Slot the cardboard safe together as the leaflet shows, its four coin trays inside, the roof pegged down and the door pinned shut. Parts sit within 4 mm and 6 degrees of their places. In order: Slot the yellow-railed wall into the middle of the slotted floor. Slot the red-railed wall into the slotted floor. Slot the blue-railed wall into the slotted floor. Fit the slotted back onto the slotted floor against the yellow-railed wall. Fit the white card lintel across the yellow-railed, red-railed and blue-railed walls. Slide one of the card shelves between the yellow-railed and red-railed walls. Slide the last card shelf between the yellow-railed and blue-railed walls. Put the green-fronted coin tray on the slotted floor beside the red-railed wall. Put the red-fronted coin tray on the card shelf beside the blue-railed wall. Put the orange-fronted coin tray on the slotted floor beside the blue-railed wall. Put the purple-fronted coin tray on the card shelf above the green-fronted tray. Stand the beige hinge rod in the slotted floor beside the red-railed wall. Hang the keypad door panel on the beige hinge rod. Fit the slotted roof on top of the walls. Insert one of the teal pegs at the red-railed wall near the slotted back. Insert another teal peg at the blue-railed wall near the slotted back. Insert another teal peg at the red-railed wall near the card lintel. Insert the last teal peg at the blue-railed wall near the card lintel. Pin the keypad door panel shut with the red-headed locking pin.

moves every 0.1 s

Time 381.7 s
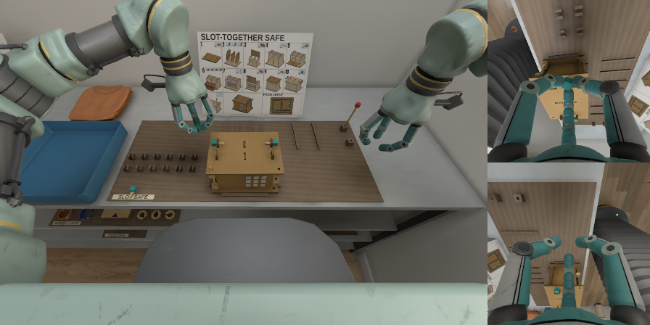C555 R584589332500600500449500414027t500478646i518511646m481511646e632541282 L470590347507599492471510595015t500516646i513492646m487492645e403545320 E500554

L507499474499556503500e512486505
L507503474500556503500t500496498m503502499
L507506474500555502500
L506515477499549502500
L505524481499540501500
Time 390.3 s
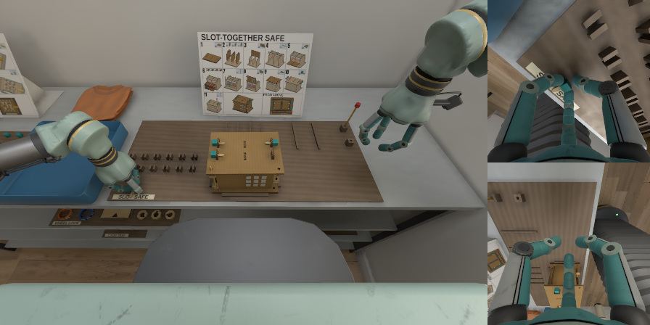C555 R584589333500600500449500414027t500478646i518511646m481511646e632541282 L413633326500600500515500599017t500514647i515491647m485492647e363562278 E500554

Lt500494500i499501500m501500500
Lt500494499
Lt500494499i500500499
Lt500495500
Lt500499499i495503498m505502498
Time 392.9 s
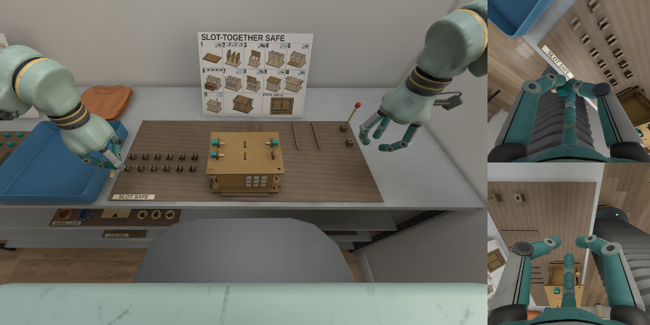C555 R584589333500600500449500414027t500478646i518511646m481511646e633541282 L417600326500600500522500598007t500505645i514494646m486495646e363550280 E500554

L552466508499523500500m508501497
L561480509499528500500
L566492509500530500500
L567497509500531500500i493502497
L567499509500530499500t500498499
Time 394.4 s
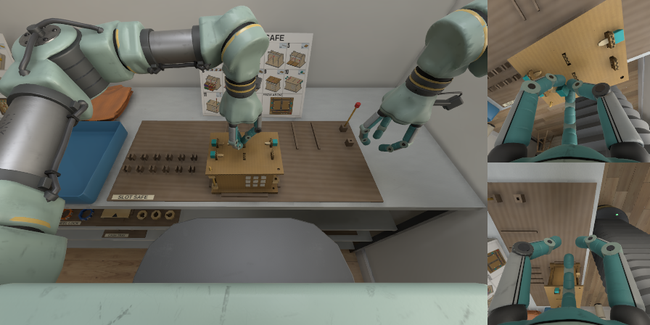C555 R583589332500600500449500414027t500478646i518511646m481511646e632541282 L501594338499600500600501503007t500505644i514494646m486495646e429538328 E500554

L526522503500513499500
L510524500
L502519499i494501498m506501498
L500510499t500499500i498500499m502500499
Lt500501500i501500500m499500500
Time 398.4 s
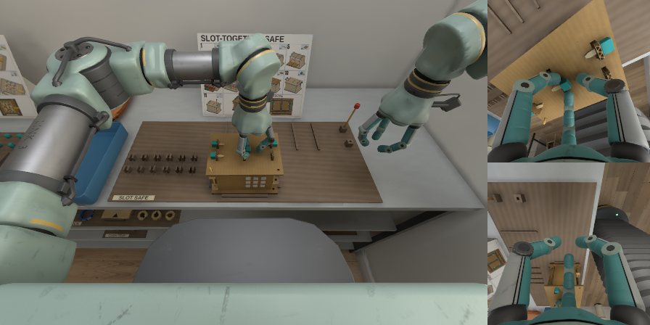C555 R583590332500600500449500414027t500478646i518511646m481511646e632541282 L505604339500600500600500496030t500523647i520488646m480489647e435545329 E500554

hold
Lt500496500i497502500m504502500
Lt500495500i496503500
Lt500495500m504502500
Lt500495500i496502500m504502500
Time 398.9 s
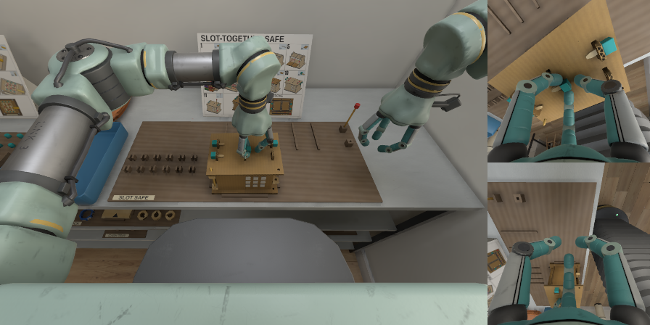C555 R583590332499600500449500414027t500478646i518511646m481511646e632541282 L505604339500600500600500496022t500518647i517490647m483490647e435545329 E500554

Lt500495500i496502500m504502500
Lt500495500i496502500m504503500
Lt500495500i499500500m501500500
Lt500495500i500499500m500499500
Lt500495500
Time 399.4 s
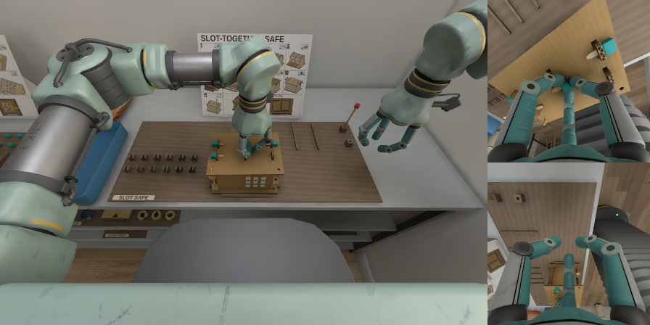C555 R583590332500600500449500414027t500478646i518511646m481511646e632541282 L505604339500600500600500496014t500510647i515492647m485492647e435545329 E500554

Lt500495500
Li499501500m501501500
Lt500497498i494504497m506504497
L498499498t500496497i491506496m509506496
L498494498t500497497i491504496m508504496
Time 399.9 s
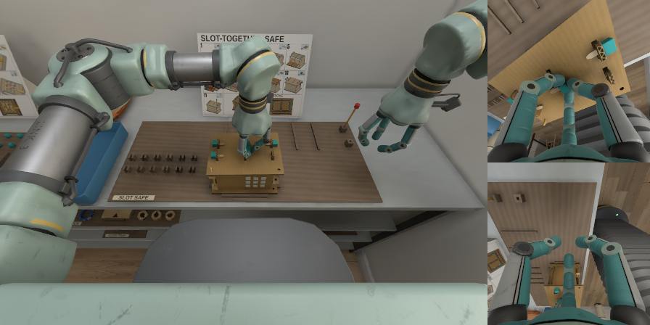C555 R583590332499600500449500414027t500478646i518511646m481511646e632541282 L505604339500600500600500496008t500505646i514493646m486493646e435545329 E500554

L499488499m508502497
L499484499t500500499i492501497
L499485499t500500501m508500497
L499490499t500501501
Lt500499500i493502497m507502497
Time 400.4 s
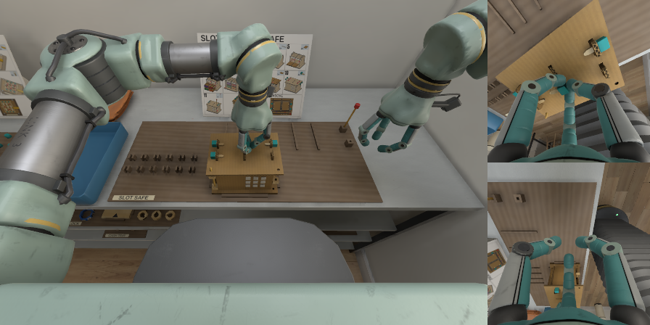C555 R583590332499600500449500414027t500478646i518511646m481511646e632541282 L505599339500600501600500496007t500505645i514494646m486494646e435542329 E500554

L499498499
hold
Lt500499499
L499497498
L500490498
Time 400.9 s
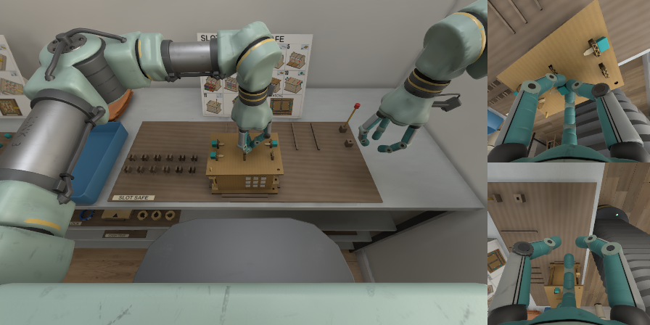C555 R583590332500600500449500414027t500478646i518511646m481511646e632541282 L505599339500600500600500496007t500504644i514494646m486494646e435542329 E500554

L504482498
L520481496500500499500
L537485493500499498500
L551492490499498497500
L556498489499498496500
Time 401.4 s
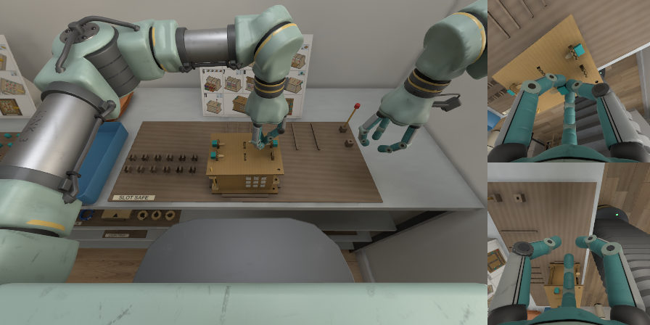C555 R583590332500600500449500414027t500478646i518511646m481511646e632541282 L515593337502600500600498497007t500504644i514494646m486494646e445538329 E500554

L549511490499498496500
L537522492e533526499
L520527495499499498500e519527499
Re498501503 L508524498
L501515499
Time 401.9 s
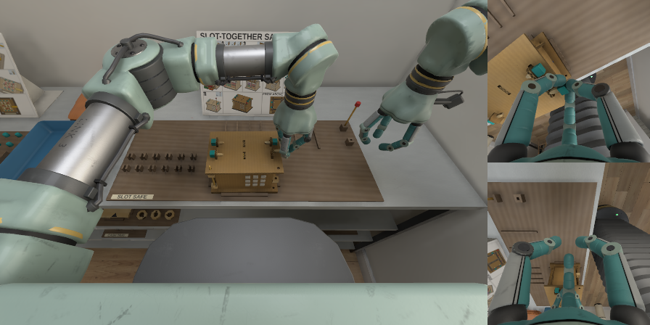C555 R583588332500600500449500414027t500478646i518511646m481511646e631540282 L530599334505600498600495499007t500504644i514494646m486494646e457544329 E500555

Lm508501497
hold
hold
hold
hold
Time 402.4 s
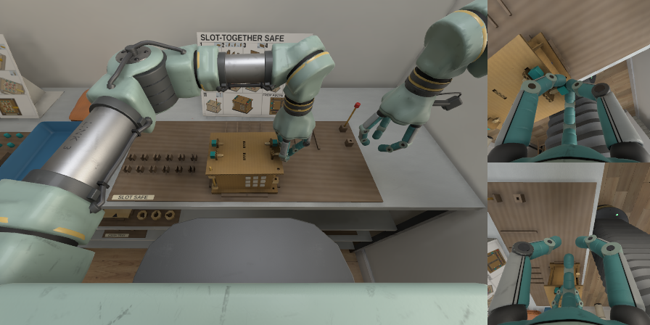C555 R583590332499600500449500414027t500478646i518511646m481511646e632541282 L530603334505600498600495499007t500504644i514494646m486494646e457546329 E500554

L498500499
L498501498500499501500
L497502497
L496501497500499502500
L494500498500500502500
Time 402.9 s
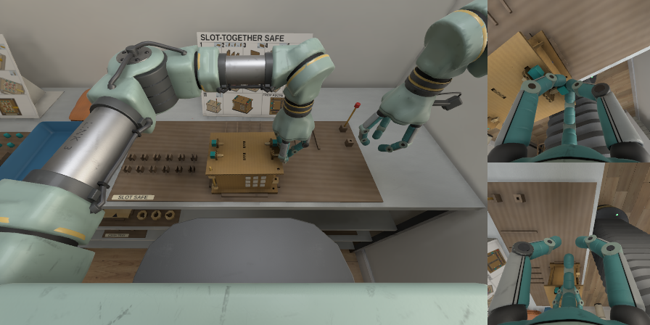C555 R583590332500600500449500414027t500478646i518511646m481511646e632541282 L530604334504600498600496500007t500504644i514494646m486494646e457546329 E500554

L493500499500500502500
L493499499500500502500i492501497
L492499499500500502500t500500501
L492499499500500502500
L491500499500500502500
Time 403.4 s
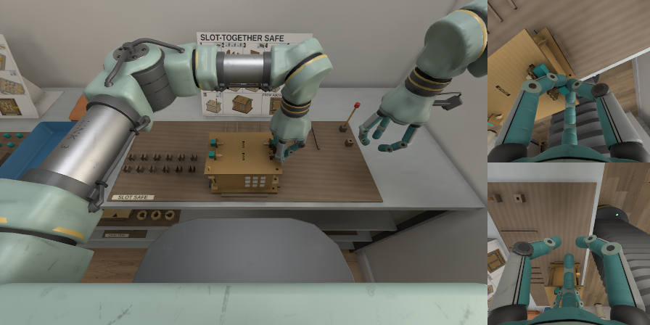C555 R583590332499600500449500414027t500478646i518511646m481511646e631541282 L527604334501600498600499500007t500505646i513496646m486496646e456545329 E500554

L500499499500500500500t500499499
L501499499500500500500
hold
hold
hold
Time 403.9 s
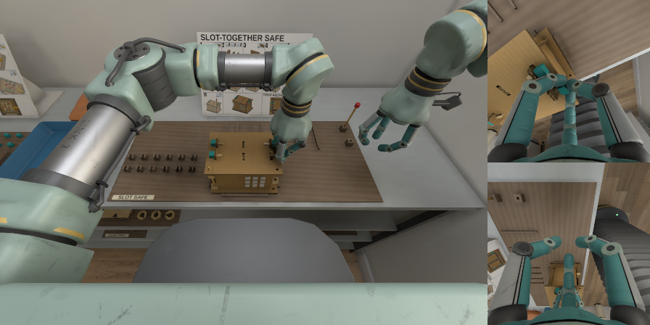C555 R583590332500600500449500414027t500478646i518511646m481511646e632541282 L528604334501600498600499500007t500505645i513496646m486495646e457545329 E500554

hold
hold
L499500499m508500497
L497500499500501501500i493499497
L495500498499501502500
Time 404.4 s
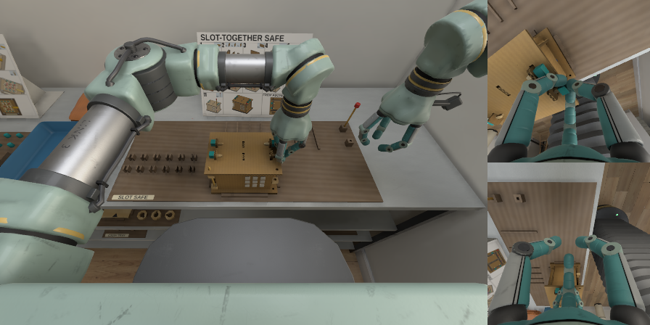C555 R583590332499600500449500414027t500478646i518511646m481511646e632541282 L527604334500600498600500499007t500505645i513496645m486495646e457545329 E500554

L493500498499502502500
L499499499500500500500i493499498
L500499499500500500500
hold
Lm508499497
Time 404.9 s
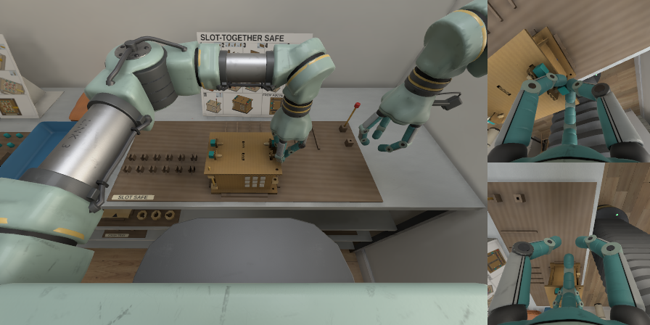C555 R583590332500600500449500414027t500478646i518511646m481511646e632541282 L527604334499600497600501499007t500505645i514496645m486495646e457544329 E500554

hold
hold
hold
hold
hold
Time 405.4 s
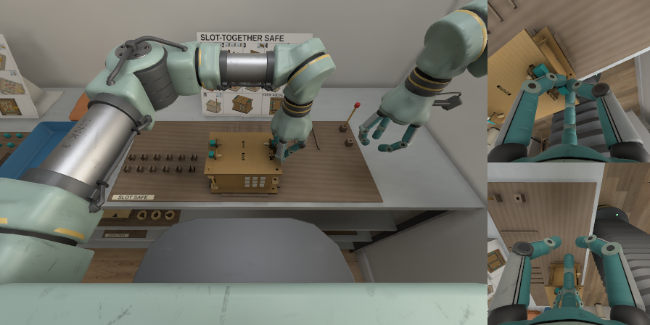C555 R583590332499600500449500414027t500478646i518511646m481511646e632541282 L527604334499600497600501499007t500505645i514495646m486495646e457544329 E500554

hold
Li493499498
hold
hold
Lt500499499i493501497m507501497
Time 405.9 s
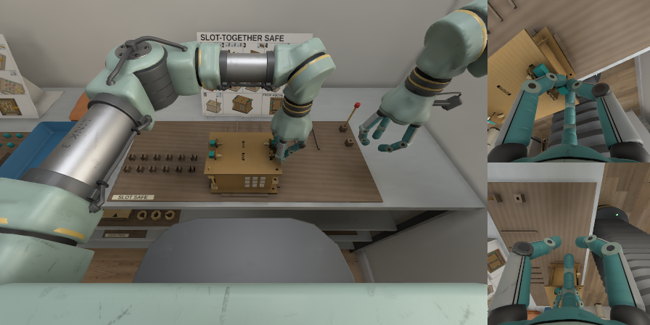C555 R583590332499600500449500414027t500478646i518511646m481511646e632541282 L527604334499600497600501499007t500505645i514495646m486495646e457544329 E500554

hold
hold
Li493500498
hold
hold
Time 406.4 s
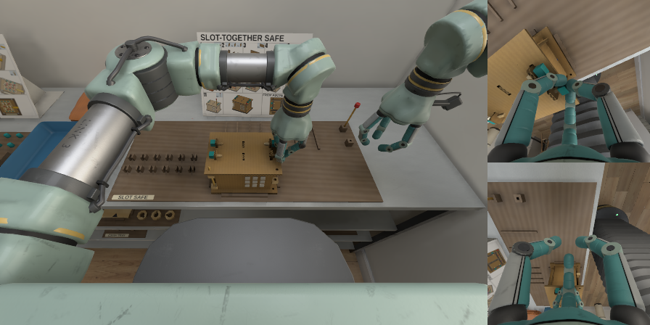C555 R583590332499600500449500414027t500478646i518511646m481511646e632541282 L527604334499600497600501499006t500504644i514496646m486495646e457544329 E500554

hold
hold
hold
hold
hold
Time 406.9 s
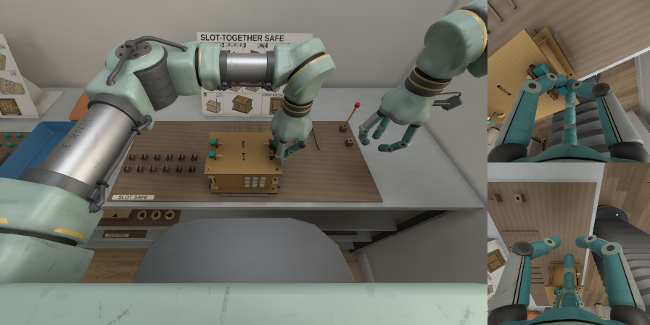C555 R583590332499600500449500414027t500478646i518511646m481511646e632541282 L527604334499600497600501499006t500504644i514496646m486495646e458544329 E500554

hold
hold
hold
hold
hold
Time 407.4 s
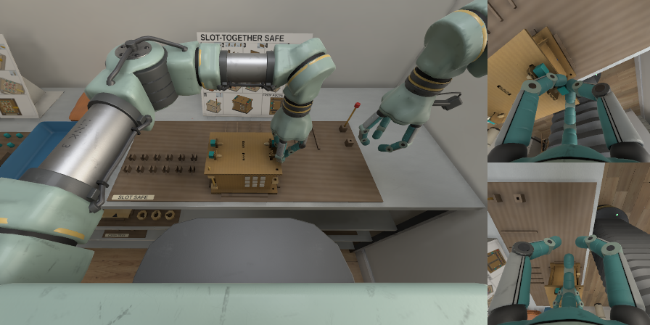C555 R583590332499600500449500414027t500478646i518511646m481511646e632541282 L527604334499600497600501499006t500504644i514496646m486495646e458544329 E500554

hold
hold
Lm508500497
Li493500497
hold
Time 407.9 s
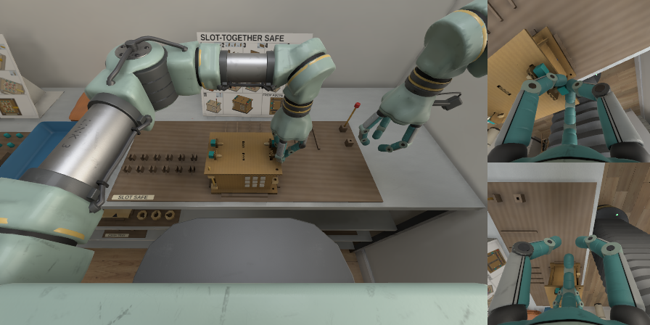C555 R583590332499600500449500414027t500478646i518511646m481511646e632541282 L527604334499600497600501499006t500504644i514496646m486495646e458544329 E500554

hold
hold
hold
hold
hold
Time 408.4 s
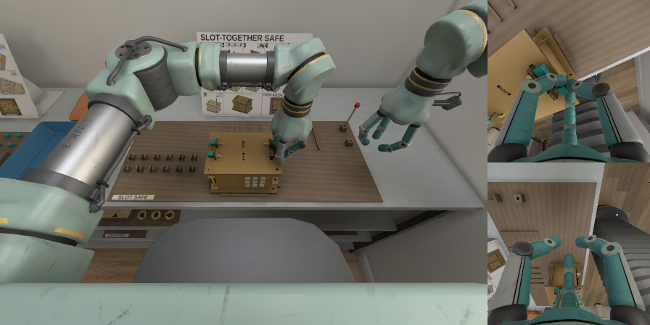C555 R583590332499600500449500414027t500478646i518511646m481511646e632541282 L527604334499600497600501499006t500504644i514496645m486495646e458544329 E500554

hold
hold
hold
hold
L498499499500501500500i494500498m507500498
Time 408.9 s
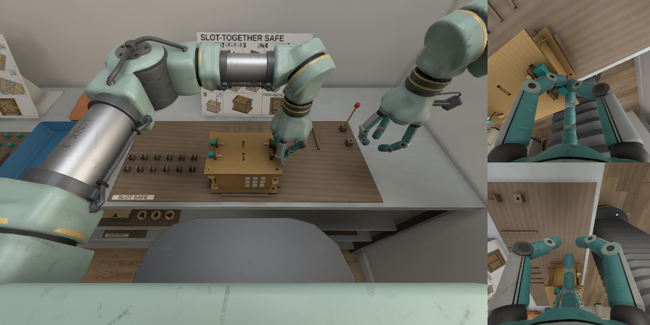C555 R583590332499600500449500414027t500478646i518511646m481511646e632541282 L527604334499600497600501499006t500504644i514496645m486495646e458544329 E500554

L499500499500501501500i497500499m503500499
Lt500501500i501500500m499500500
Lt500502500i502499500m498499500
L498499499t500504500i503498500m497498500
Lt500504500i504497500m497497500
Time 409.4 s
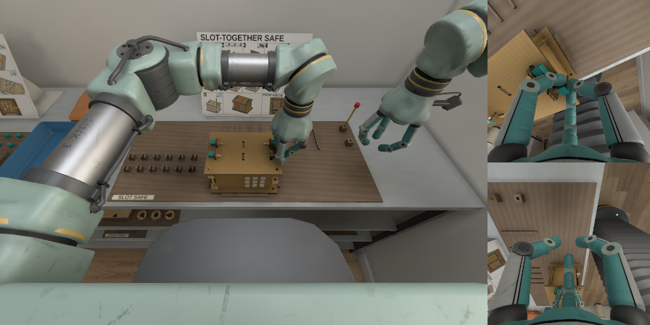C555 R583590332499600500449500414027t500478646i518511646m481511646e632541282 L527604334498600497600502498011t500507644i515496645m484496645e458544329 E500554

Lt500513501i508493501m492493501
Lt500513502i509490502m492490502
Lt500510502i509489503m492490502
Lt500505501i508491502m494492501
Li508492502
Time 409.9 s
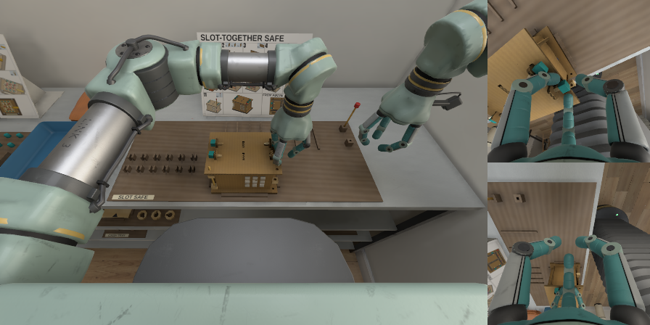C555 R583590332500600500449500414027t500478646i518511646m481511646e632541282 L527603334498600497600502498035t500521646i521487646m475484647e458544329 E500554

L498499500500500506500
L498498499501500513500i507495502m499499500
L497495499502501522500m503503500
L496493498502501528500m506505500
L494492498502501528500i502499501m506505500
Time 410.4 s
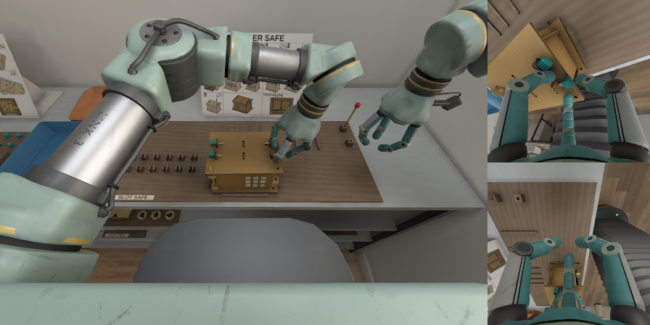C555 R583590332500600500449500414027t500478646i518511646m481511646e632541282 L526602334472596499596528497038t500522646i527483647m477486647e470536325 E500554

L492493497502500522500i500500501
L490495498502500513500i497503500m502502500
L489497499501500506500i493505499
L489498499i493505499
L491499499
